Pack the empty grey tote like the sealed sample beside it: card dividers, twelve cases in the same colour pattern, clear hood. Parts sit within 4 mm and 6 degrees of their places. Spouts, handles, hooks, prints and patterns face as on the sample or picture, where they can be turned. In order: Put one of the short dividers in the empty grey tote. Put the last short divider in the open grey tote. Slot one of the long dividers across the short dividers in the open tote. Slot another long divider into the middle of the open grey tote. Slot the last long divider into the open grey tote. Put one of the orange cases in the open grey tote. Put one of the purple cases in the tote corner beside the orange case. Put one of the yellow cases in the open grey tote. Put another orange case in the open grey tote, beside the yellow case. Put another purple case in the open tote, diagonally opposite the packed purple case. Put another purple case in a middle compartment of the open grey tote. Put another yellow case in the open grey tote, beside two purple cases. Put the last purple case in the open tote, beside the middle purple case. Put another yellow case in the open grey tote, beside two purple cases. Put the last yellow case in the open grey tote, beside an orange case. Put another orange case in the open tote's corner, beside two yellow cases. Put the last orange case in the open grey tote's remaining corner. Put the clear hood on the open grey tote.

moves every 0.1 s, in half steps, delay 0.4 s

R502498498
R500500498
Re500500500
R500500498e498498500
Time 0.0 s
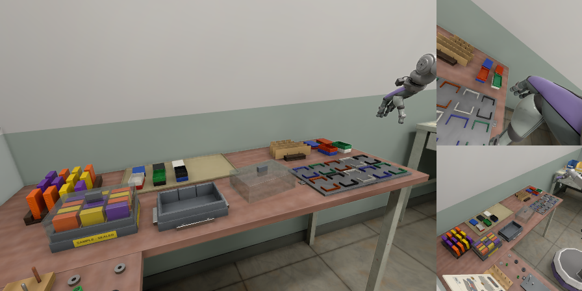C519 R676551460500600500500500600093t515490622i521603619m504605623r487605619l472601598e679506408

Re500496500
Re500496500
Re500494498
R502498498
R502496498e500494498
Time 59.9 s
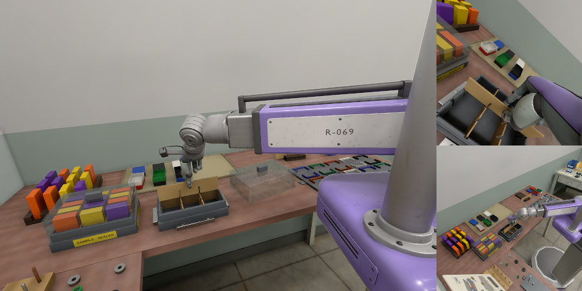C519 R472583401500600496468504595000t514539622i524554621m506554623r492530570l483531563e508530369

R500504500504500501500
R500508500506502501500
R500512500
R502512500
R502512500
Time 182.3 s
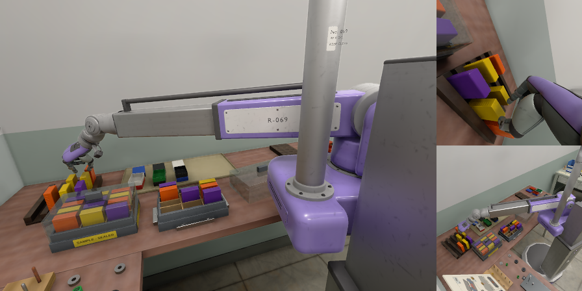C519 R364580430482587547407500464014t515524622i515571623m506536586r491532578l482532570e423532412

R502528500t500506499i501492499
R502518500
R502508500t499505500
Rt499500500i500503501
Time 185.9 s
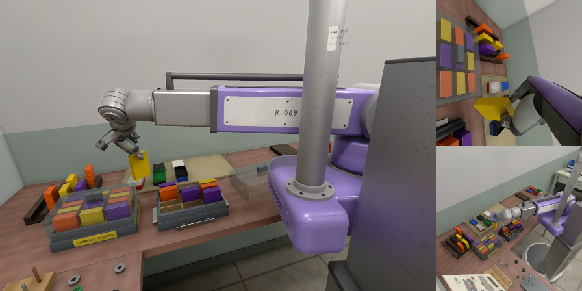C519 R436559403533587537425499567002t515531622i516563622m507533570r492528565l484531556e468515368

R611504462498544498500
R607516463498542498500
R596536467498538498500
R568556476500528498500
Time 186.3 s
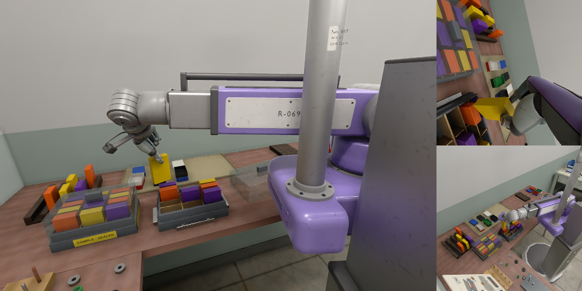C519 R455560396541587527447499585002t515531622i516563622m507533570r492528565l484531556e477516361

R537566489
R513556496
R504530501
R500508500498500500500
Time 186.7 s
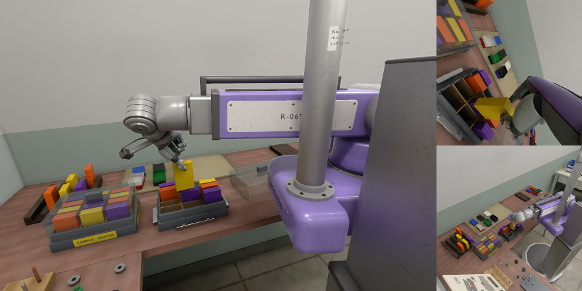C519 R473565390547587516469499595002t515531622i516563622m507533570r492528565l484531556e487520358

hold
hold
hold
hold
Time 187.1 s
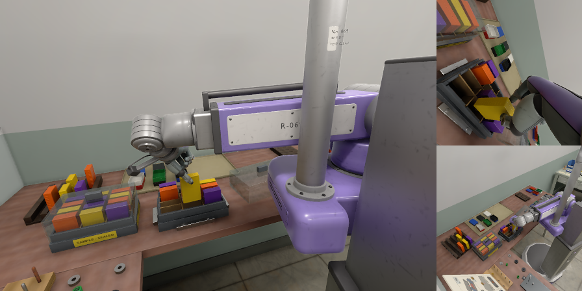C519 R474573389548587515471500596002t515531622i516563622m507533570r492528565l484531556e487526357

R504498503
R503498505
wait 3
R503510493508504501500
R507518487515506505500
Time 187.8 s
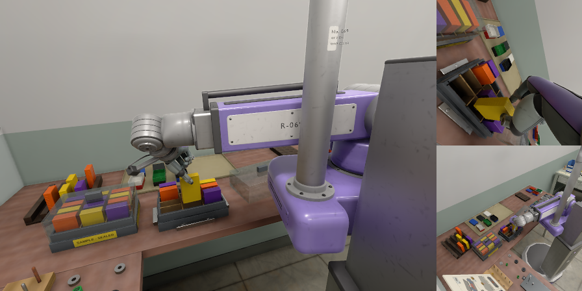C519 R474573389548587515471500596002t515531622i516563622m507533570r492528565l484531556e487526358

R504516489513506505500
R503508496
R502510500
R502518500t502512497i501490498
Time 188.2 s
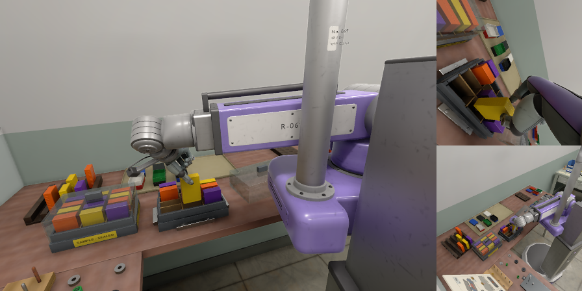C519 R475574388547586518473495596002t515531622i516563622m507533570r492528565l484531556e487529355

R502530500t502511497i501491498
R502538500t502510497i501492498
R502540500t502509497i501494499l500500501
R502538502i501494499m500500501r500501498
